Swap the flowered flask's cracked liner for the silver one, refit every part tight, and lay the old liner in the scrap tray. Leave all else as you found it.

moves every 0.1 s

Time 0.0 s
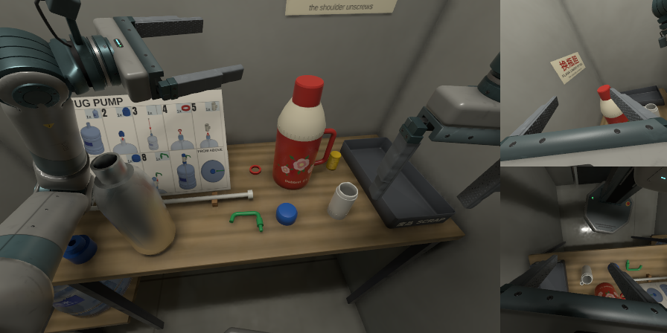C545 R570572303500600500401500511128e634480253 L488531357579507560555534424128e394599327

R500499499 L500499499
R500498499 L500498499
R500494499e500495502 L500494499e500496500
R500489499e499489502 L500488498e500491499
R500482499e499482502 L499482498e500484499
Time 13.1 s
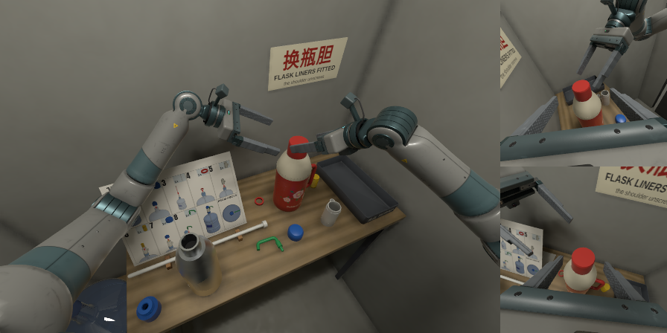C545 R545608383460565564584500553100e633600293 L521604384588546509506507400128e414618323

L522550517492509506500
L517540513494507505500
L510525508496504504500
hold
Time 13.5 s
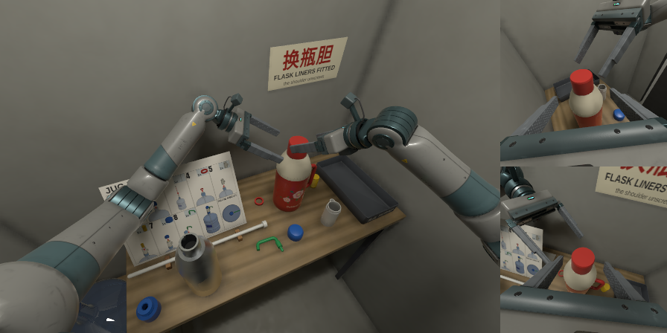C545 R545608383460565564584500554100e632600293 L526616389586551498498500400128e422617326

hold
hold
hold
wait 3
L499498498
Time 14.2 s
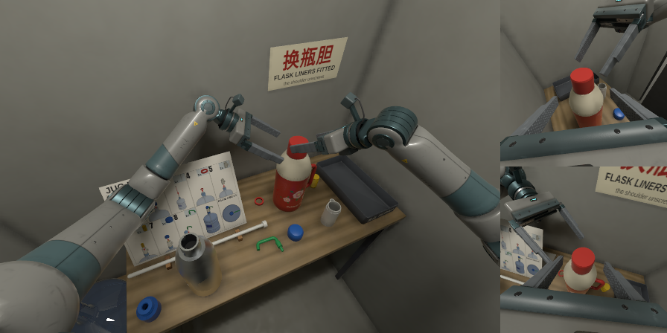C545 R545608383460565564584500554100e633600293 L526617389586552498498500400128e423616327

hold
hold
hold
R495506505 L506503498
R490513511 L514508497
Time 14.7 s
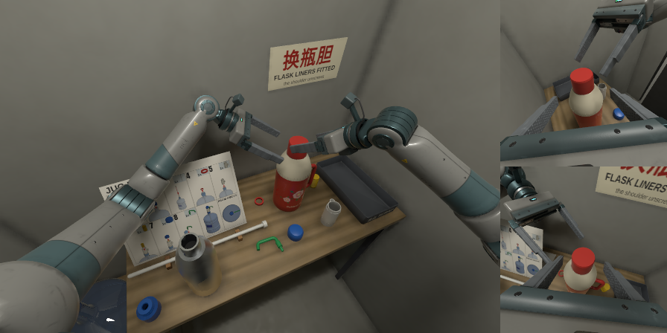C545 R545608384460565564584500554100e632600293 L526617389586552498498500400128e423616327

R485522518 L523514497
R482525523 L528517497
R483525523 L531519497
R485521521 L532519497
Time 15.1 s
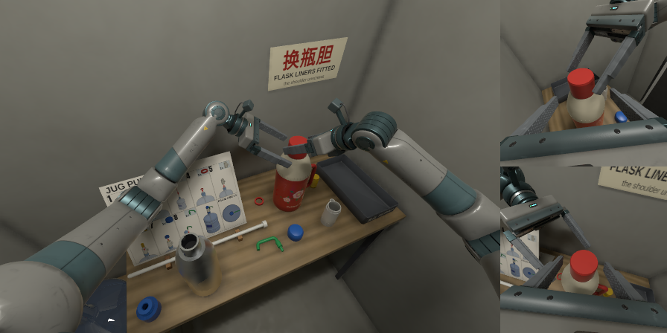C545 R540615390459566564584500554100e627604296 L534622388586552498498500400128e428618327

R490515514 L528517498
L524513498e523505499
L516508498
hold
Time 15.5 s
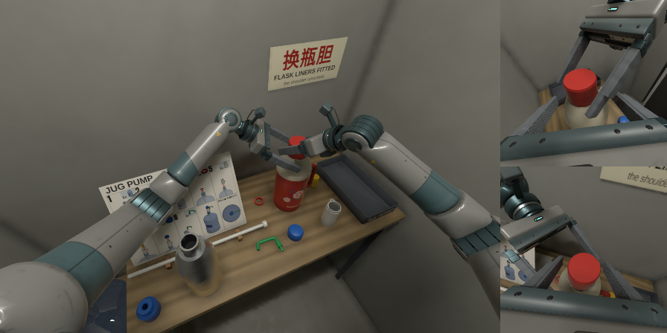C545 R538619394459565564584500554100e624606297 L542626388586552498498500400128e434619326

hold
hold
L499499499
R499499499500500500460 L499499499500500500460
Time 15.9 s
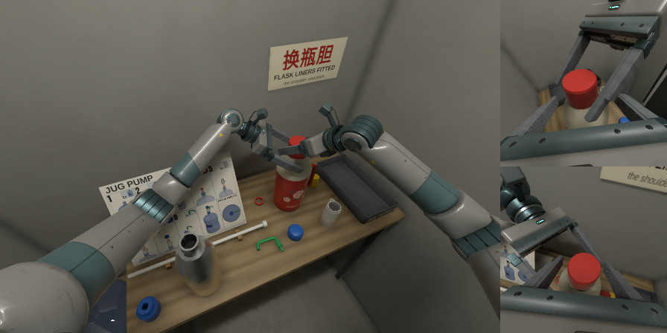C545 R538619394460565564584500554100e624606297 L543627388586552498498500400125e435620326

R499499498500500500460 L499499499500500500460
R499499498500500500460 L499499499500500500460
R499499498500500500460 L498503498500500501490
R499499499500500500490 L497504499500500501490
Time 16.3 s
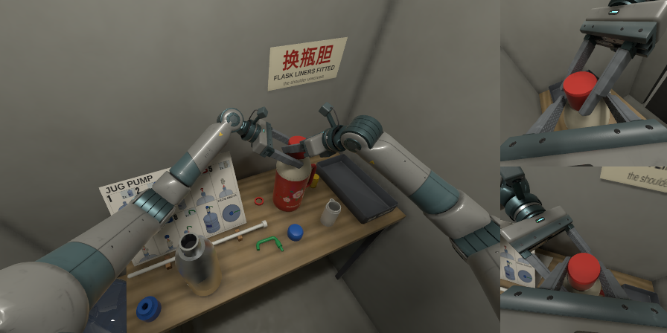C545 R537619394459565564584500554065e623606298 L544626388586551499498500400092e435620327

R499499499500500500490 L497504499500500501490
R499496499500500500490 L498506499500500501490
R499491499 L498509499
R499485499 L497511498
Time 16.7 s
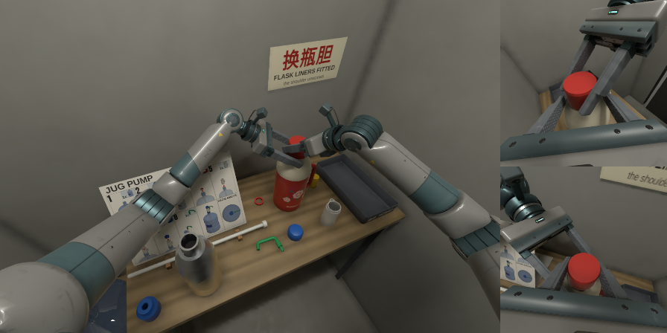C545 R538619394460565564584500554065e623606298 L544626388587550498498500400092e435620326

R499479498
R499471498
R499472499
R498470494500498500500 L498512499
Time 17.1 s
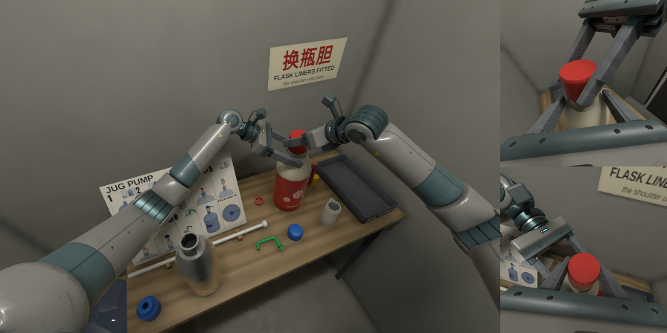C545 R538612394459565564584500554065e624603300 L544626389587549499498501400091e435620327

R495468483500496500500
R492476465500492500500
R489490448500488500500
R486503435500485500500e523503475
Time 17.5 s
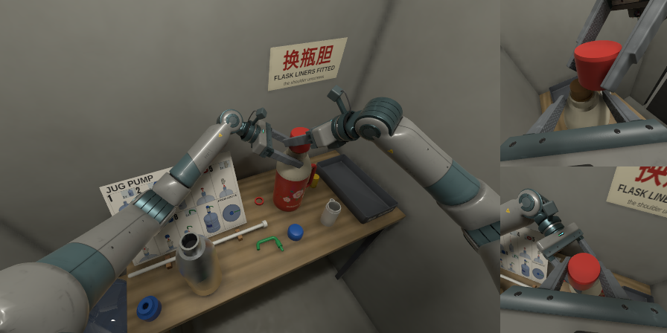C545 R536605384455565561580500560065e627600300 L544626389587549499498500400091e436620327

R485512428500483500500e525506470
R483517426499482500500e524508468
R481522426499481500500e521511468
R479529429499481500500e517514468
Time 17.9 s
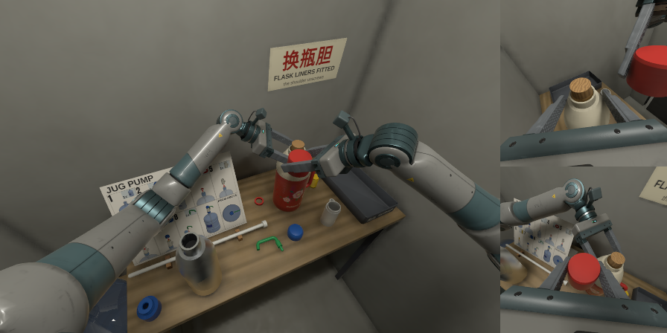C545 R531610362444565552568499574065e634602291 L544626389587549499498500400091e435620327

R476536433499480500500e513517469
R473543439499480500500e507521472
R470549446500480500500e501524475
R468555455500480500500
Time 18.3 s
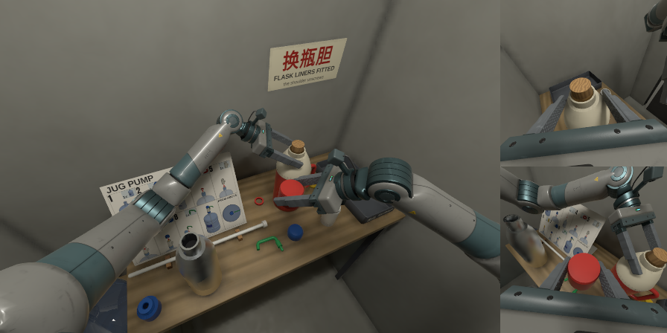C545 R523624343435565539551499586065e637608282 L544626389587549499498500400091e435620327

R467560463500481500500
R467563470499482500500
R466565475499482500500
R466565478500482500500
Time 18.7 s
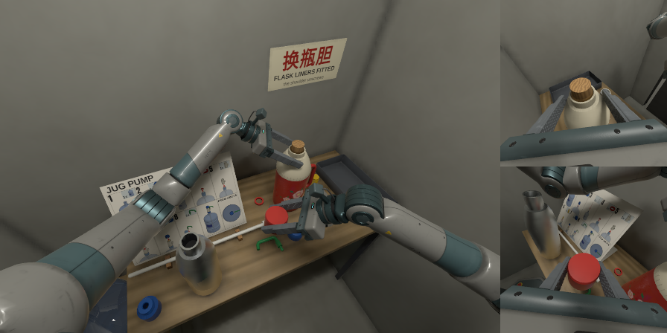C545 R513643334429566525533500595065e633617277 L544626389587549499498500400091e435620327

R467566479500483500500
R467566479500483500500e478523500
R468567479500483500500e476521503
R469566479500483500500
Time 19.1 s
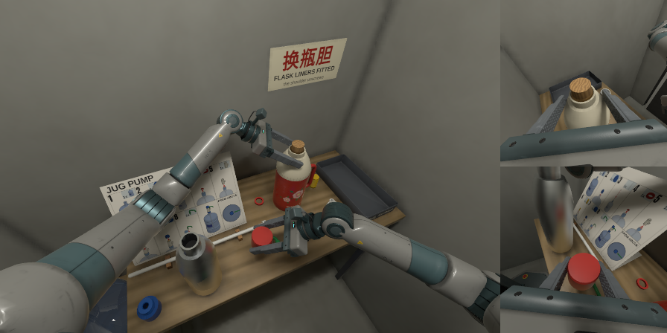C545 R503664328425565511514500599065e626625276 L544626389587549499498500400091e436620327

R470566481500484500500
R476562484500488500500
R484556490500492500500
R492545494
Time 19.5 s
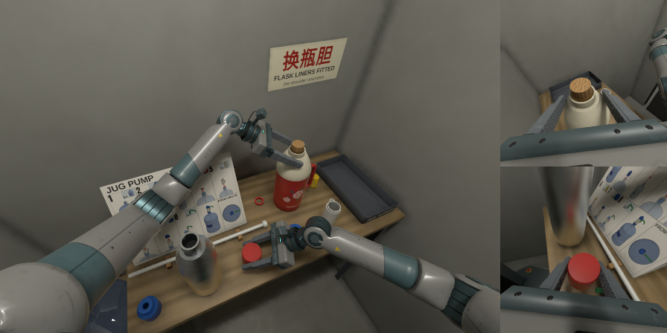C545 R496683323424565501501500600065e618631277 L544626389587549499498500400091e436620327

R497532497
R499519499
hold
R500504500500500499529
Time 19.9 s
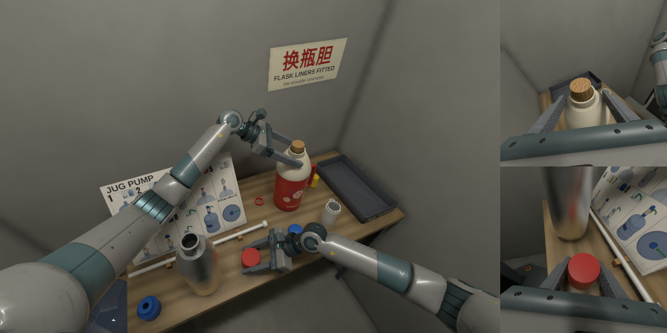C545 R495689323424565500501500600067e616633276 L544626389587549499498500400091e436620327

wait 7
R500500501
hold
hold
hold
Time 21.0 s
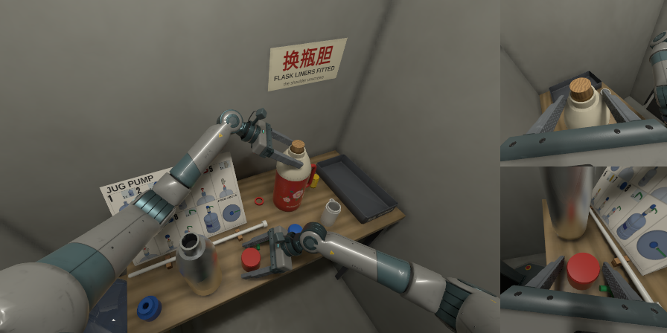C545 R495689323424566500501500600094e616633276 L544626389587549499498500400091e436620327

hold
R505491500
R512480500
R522464501501501500500
R528452502501503501496
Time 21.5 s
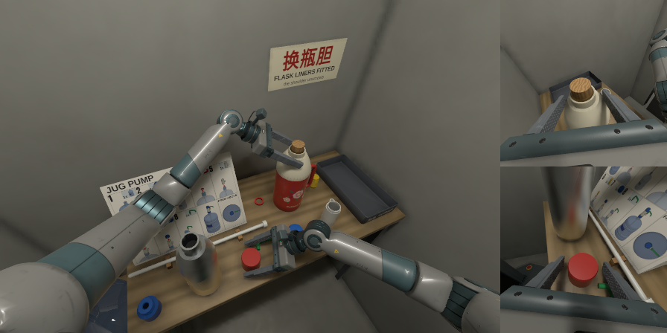C545 R498685323425566501501500600094e619631276 L544626389587549499498500400091e436620327

R532443506501507501500
R533438510500511501497
R533436514500515501500
R533436516500517502496e533472491
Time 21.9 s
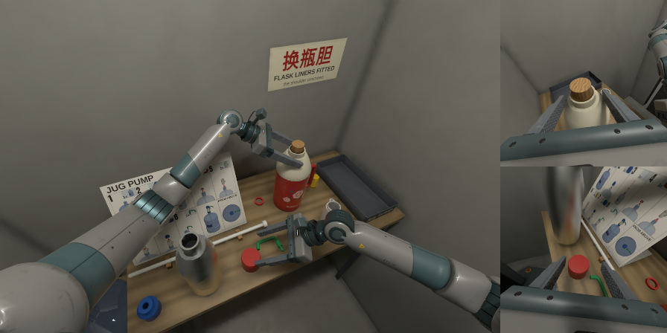C545 R508667326425565509511499599087e630623273 L544626389587549499498500400091e435620327

R533436518501518502500
R533436519501518502497
R532435518501519502500
R532435518501519502496
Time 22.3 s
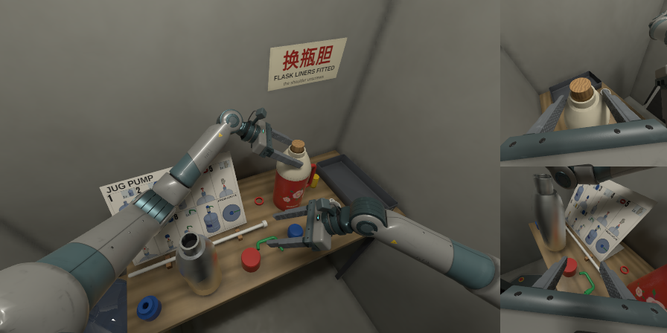C545 R519647332427564524530499595080e639615270 L544626389587549499498500400091e435620327

R533435519501519502500
R534437522501519502500
R533439528501520502500
R532443535501521502496
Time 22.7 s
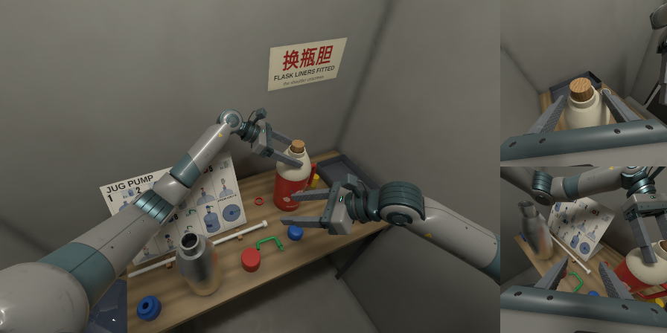C545 R529628338432562539549499587076e645607269 L544626389587549499498500400091e435620327

R530448545501521502500e504480516
R529455553501521502500
R526463560501521502500
R523469565501521502500
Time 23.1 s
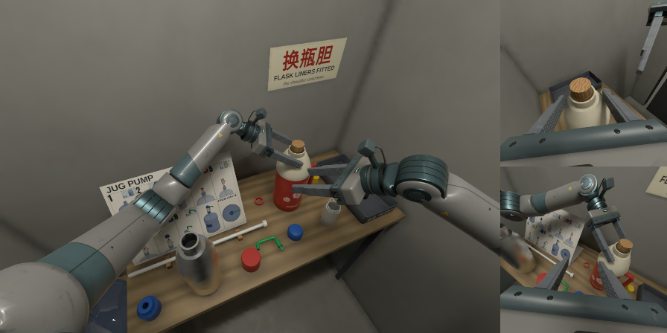C545 R539613353441560554567499574072e645602274 L544626389587549499498500400091e435620327

R521475568501520501500
R519478567502519501500
R516483558501516501500
R512486545501513501500
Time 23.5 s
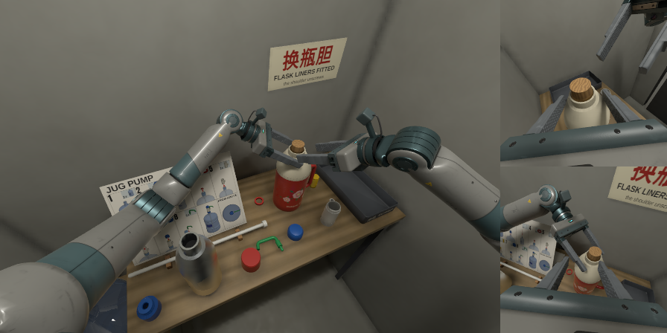C545 R545606373452559565580500559072e639602284 L544626389587549499498500400091e435620327

R508492528
hold
R501498505
hold
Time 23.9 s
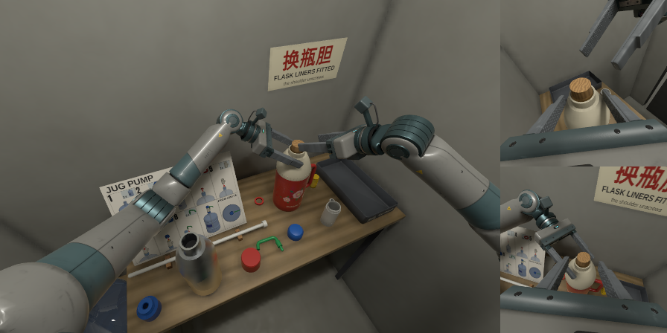C545 R547604380456558568584500554072e637602287 L544626389587549499498500400091e435620327

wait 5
R498500500
hold
hold
R494507507
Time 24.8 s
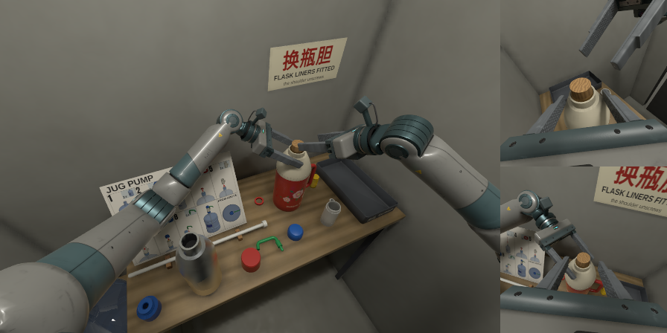C545 R547604380456558569584500554072e637602288 L544626389587549499498500400091e435620327

R489513514e489506509
R484520522e482510513
R481523527e479512515
R481523527e477513515
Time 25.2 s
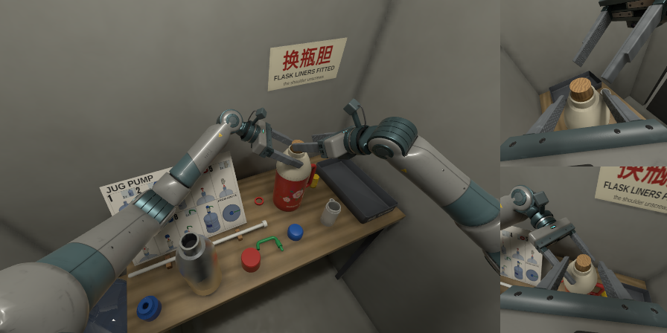C545 R543609386456558568584500554072e632604291 L544626389587549499498500400091e435620327

R483521524e479512513
R488515516e485508509
R493508509501500500460
R498503503501500500460
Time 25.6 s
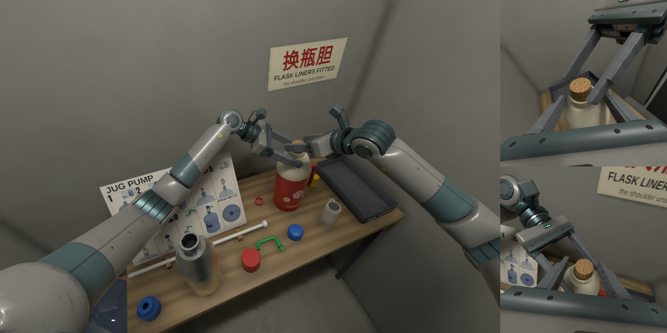C545 R539614392456558568584500554060e628607294 L544626389587549499498500400091e436620327

R499501501500500500460
R499500500500500500490
R499499500500500500490
R499495500500500500490
R499490500
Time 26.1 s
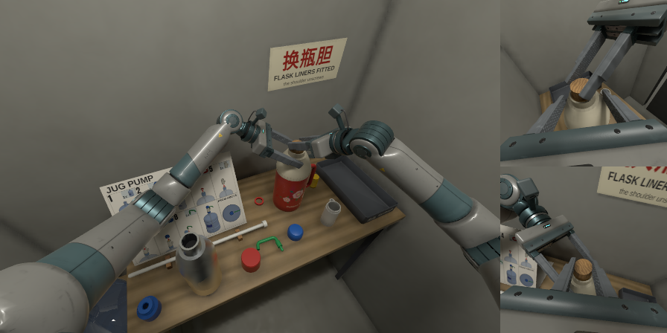C545 R539614392456558569584500554040e627607294 L544626389587549499498500400091e435620327

R499484500
R499478500
R499470497
R498466490501498500500
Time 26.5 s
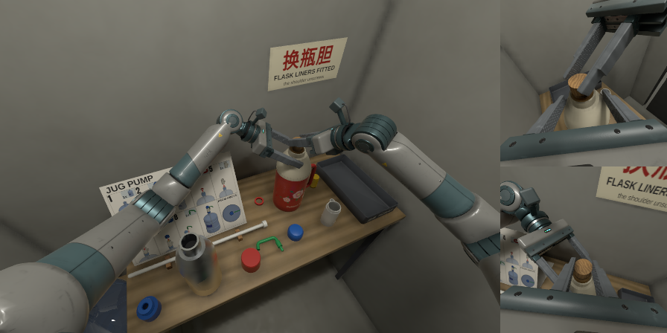C545 R539609392456558568584500554040e627605295 L544626389587549499498500400091e435620326

R495477470501494500500
R491495451500489500500
R487508436500485500500
R485514428500483500500e526504466 L498511498500500503536
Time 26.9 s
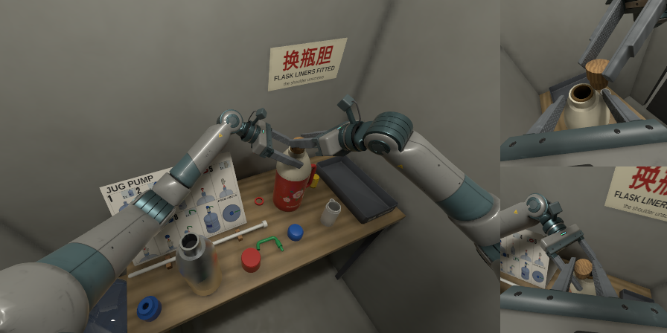C545 R537605380451558565580500561040e632603292 L544626389587549499498500400091e435620327

R483517425499482500500e526503465 L498508499
R481520424499482500500 L499497499
R478525425499481500500
R474531428500480500500 L497491497
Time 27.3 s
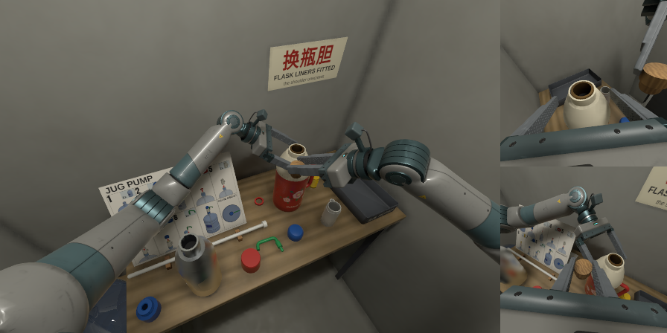C545 R532610357440558555567500574040e639605280 L543627388586551498498500400127e435620326

R470539435500479500500 L492487498
R466546444500479500500 L484479500
R463552454499480500500e493522486 L474466501502502502500
R461557462499481500500e487524492 L468456500505505504496
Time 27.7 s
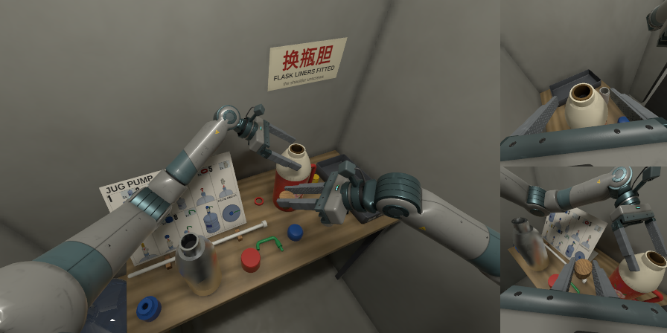C545 R522624340429558541550499587040e640611273 L540622389586552499498501400127e432618328

R459560467499482500500e483525497 L472458498512512507500
R459561470500482500500 L480466497518518511495
R459562473500483499500 L488475496524524515500
R461562475500483500500 L492479498527527518495
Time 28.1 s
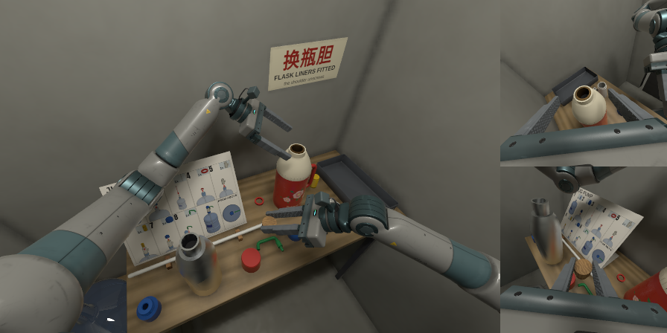C545 R510642330423558526532500595040e635618272 L533611388580560495482515403119e429607334

R463562476500484499500 L493481498529529519500
R466562478500485500500 L494481499529530519496
R475557483500489500500 L495483499529532519500
R484550489 L498485499528533518496
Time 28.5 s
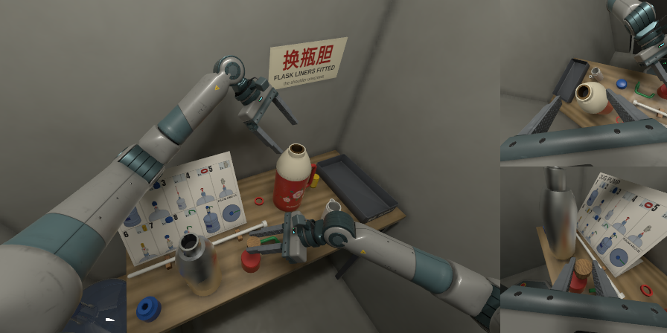C545 R500661324420558513516500599040e627626272 L531605388564577493449536422110e432592341

R493537494 L501488498526535518500
R498525497 L504492498524536518496e531460513
R500514498 L507495498522537518500
R500506499501500499526 L509498498520538517495
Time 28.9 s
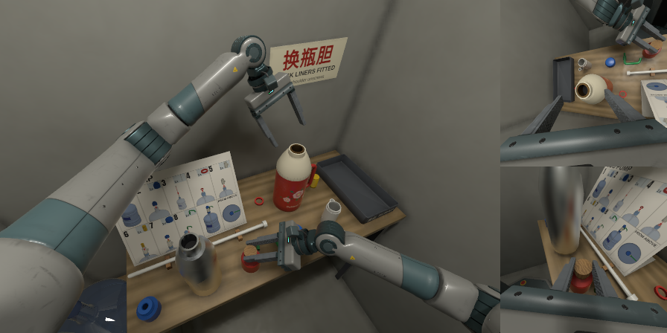C545 R498671323419558511514500599040e625629270 L532603388546589495418540459102e440580346

L511499499518539517500
L511501499516540517496
R499500499500500500500 L512502499515541517500
L511503499513542516495
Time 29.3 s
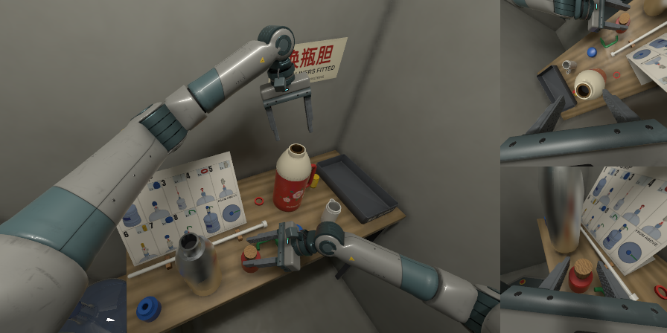C545 R498672323420558511514500599066e624629270 L536603388527596496404527503093e451569347

L510504499511543516500e539466498
R499499499 L508504499508542515497e537467496
L507504499506538514500e533465495
L505503499505533512500e530472495
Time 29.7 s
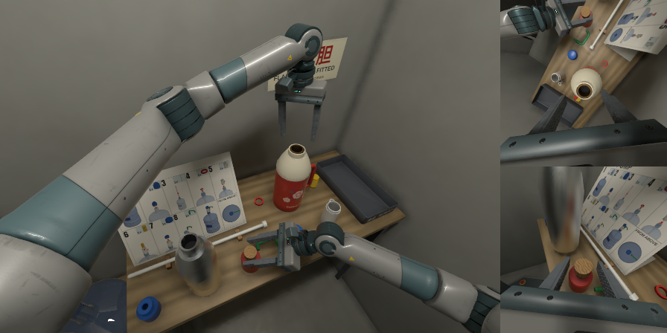C545 R498672323419558511514500599066e624629270 L539605388509600498412509547085e462559347

L503502500504526509500e524481495
L501501500502519506500
L500500499501511504500
hold
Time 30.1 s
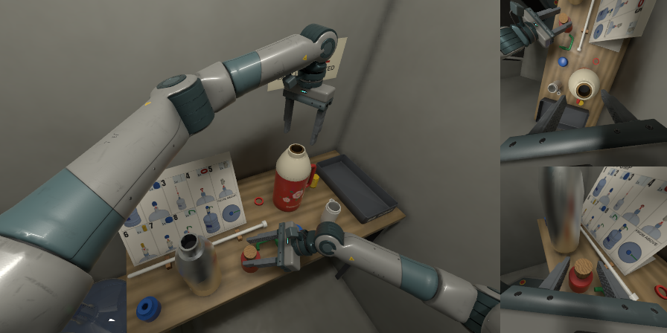C545 R498672323419558511514500599066e624629270 L540606388501600499426501567085e468554346

hold
hold
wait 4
R499499498 L498499498
hold
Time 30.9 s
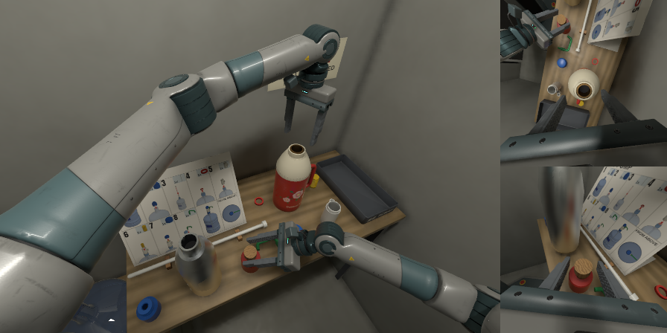C545 R498672323419558511514500599066e624629270 L541606388500600500427500568085e468554345

hold
hold
R505490498
R513480498500500500497
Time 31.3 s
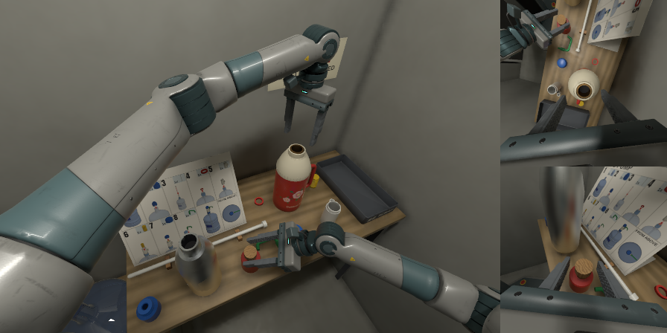C545 R499671322419558511514500599066e624629270 L541606388500600500427500568085e468554345

R527466500500502500500e527476499
R538459503500504500493
R549462514500510500500
R556470524501515501492
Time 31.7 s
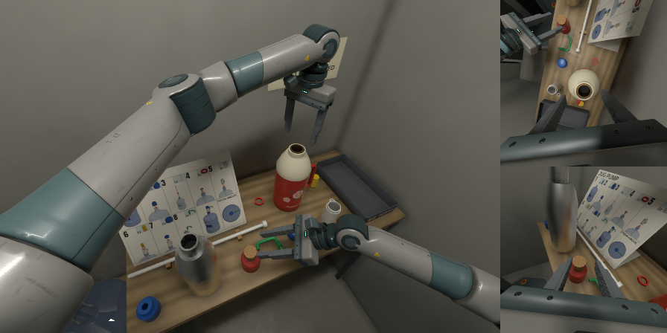C545 R510660325420558516520500598048e634621268 L541606388500600500427500568085e468554345

R561478533501520501500
R563483539501522502494
R563487543501524502500
R561490547501524502496
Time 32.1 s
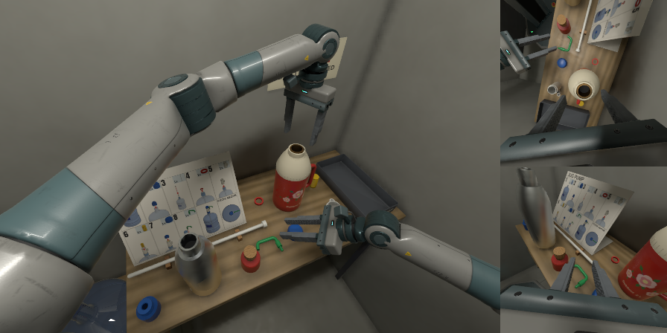C545 R530655337425557535542500591038e644614259 L540606388500600500427500568085e468554346

R559493552502525501500e513489483
R556497555502525501500
R553500559502525501500
R549503562501525501500
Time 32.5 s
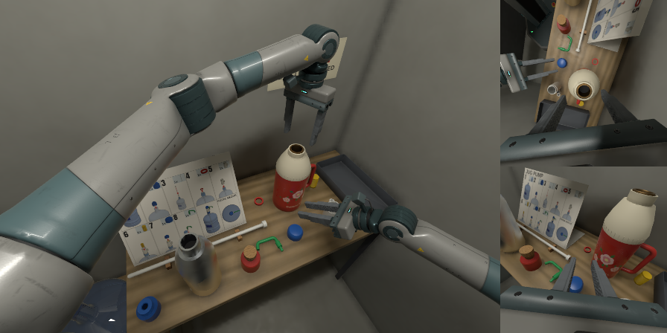C545 R547654354436555553564499577038e647612254 L540606388500600500427500568085e468554346

R546506564501525501500
R543507565501525501500
R542509565501524501500
R540509563502523501500e473526517
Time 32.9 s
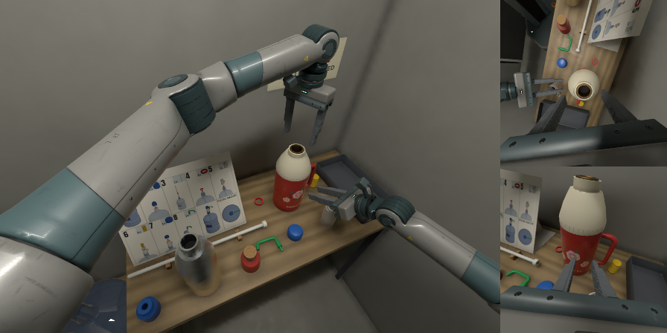C545 R561656374450554568581500559038e642618256 L540606388500600500427500568085e468554346

R534508554501520501500e475522517
R526506542501516500500e478518515
R516503526501511500500
hold
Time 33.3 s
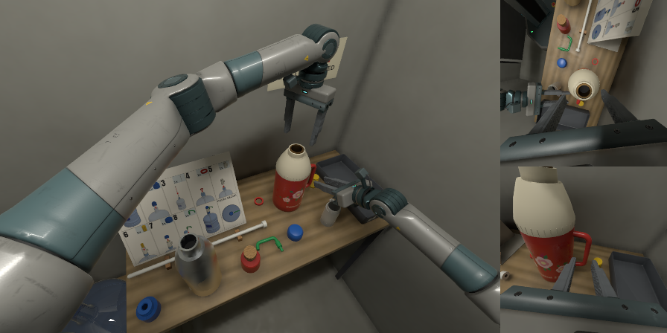C545 R569659387462553576589500545038e635624260 L540606388500600500427500568085e468554345

hold
R500499501
hold
hold
hold
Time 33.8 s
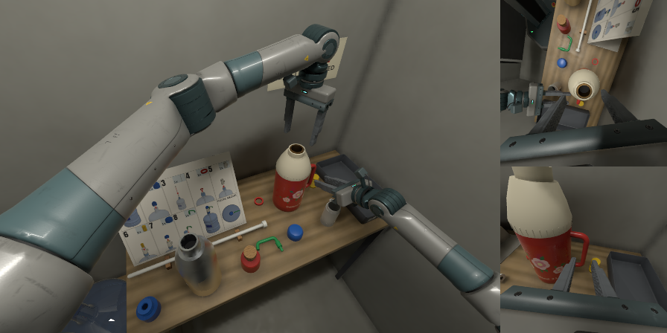C545 R570659388463552577590500543038e634625260 L540606388500600500427500568085e468554345

hold
R495504508 L498509499
R490509517 L498519500
R486516526 L498530501
R483519531 L498536501
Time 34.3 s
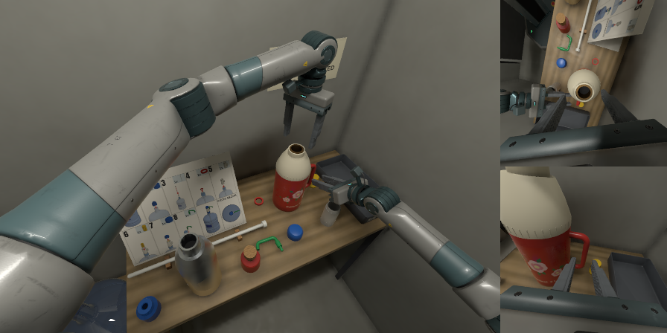C545 R568661392463552577590500544038e631626264 L540610388500600500427500568085e467556346

R483520530 L498536500
R486517526 L498531499
R490511517 L498521498
R494505509
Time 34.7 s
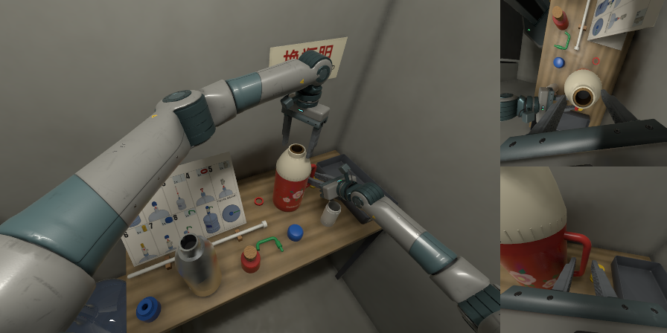C545 R564667400463552577590500544038e624629271 L540621388500600500427500568085e467562345

hold
hold
hold
R499499499500500500462 L499499499500500499460
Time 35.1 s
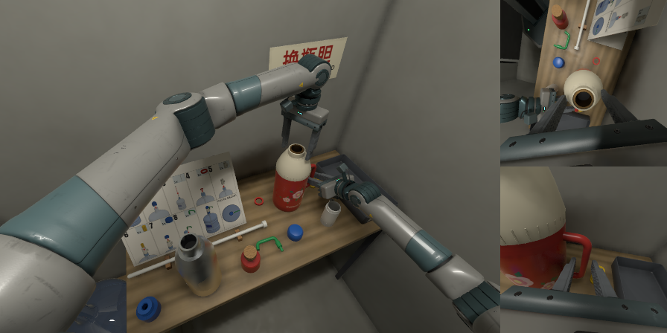C545 R563668402463552577590500544038e623629272 L540622388500600500427500568085e467563345

L499499499500500499460
L499499499500500500460
L498499499501500500490
L498499499500499500490
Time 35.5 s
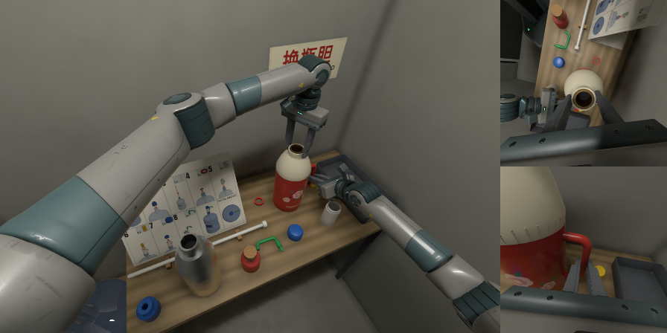C545 R563668402463552577590500544015e623629272 L540622388500600500427500568056e467563345

L498499499500493500490
L498498499500483500500
L498498499500470500500
L498498499501457500500
